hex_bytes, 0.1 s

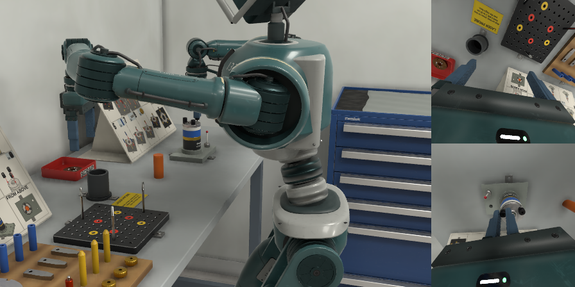R -56 431 1811, 0 100 1, -11 1 -99, 13. L -318 383 1343, 0 100 0, -10 0 -99, 110. Base. Camera 570, 0 28 96, 100 -1 0

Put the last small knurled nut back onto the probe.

7F7802815800800800FFF800800800800800800000800800800
